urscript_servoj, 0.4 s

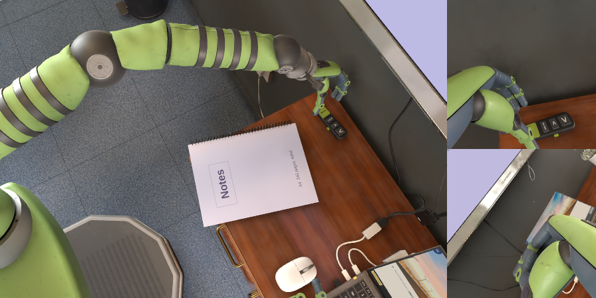R joints -1 20 -14 145 -10 -72 75, 606 -250 268, 80 59 -9, 59 -81 -1, 0, tips 22 48 91, 15 41 144, 6 33 81. L joints 4 72 22 46 -46 29 38, 916 91 60, 4 -38 -93, -99 -14 1, 59, tips 15 -3 146, 23 -78 144, 6 -77 144. Torso joints 511. Camera 485 -152 944, 14 28 -95, 88 -47 -1
servoj([-0.0257, 0.3485, -0.2412, 2.5386, -0.1745, -1.2595, 1.3024]) # right
rq_move(255) # right
set_thumb([0.022, 0.048, 0.091]) # right
set_index([0.015, 0.041, 0.144]) # right
set_middle([0.006, 0.033, 0.081]) # right
servoj([0.0714, 1.2583, 0.3808, 0.8048, -0.8109, 0.5076, 0.6707]) # left
rq_move(127) # left
set_thumb([0.015, -0.003, 0.146]) # left
set_index([0.023, -0.078, 0.144]) # left
set_middle([0.006, -0.077, 0.144]) # left
set_torso([0.511])

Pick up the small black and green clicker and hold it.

set_thumb([0.022, 0.047, 0.091]) # right
set_index([0.015, 0.042, 0.144]) # right
servoj([-0.0341, 1.3839, 0.3085, 0.5961, -0.8460, 0.6737, 0.6401]) # left
rq_move(147) # left
set_thumb([0.015, -0.010, 0.146]) # left
set_index([0.023, -0.071, 0.144]) # left
set_middle([0.006, -0.072, 0.143]) # left
